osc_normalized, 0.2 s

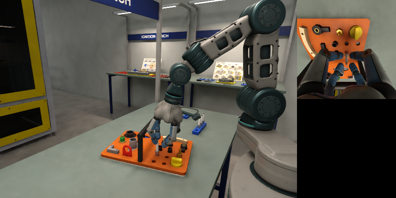R 436 15 87, 21 5 -98, 48 86 15, 31, tips 0 -25 157, 25 0 157, 0 25 157, -25 0 157. Base. Camera 131 551 413, 55 -80 -26, -82 -57 1

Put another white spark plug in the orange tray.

[-0.017, -0.128, 0.111, 0.011, 0.023, -0.015, 0.61, 0.000, 0.000, 0.000, 0.000, 0.000, 0.000, 0.000, 0.000, 0.000, 0.000, 0.000, 0.000, 0.000, 0.000, 0.000]
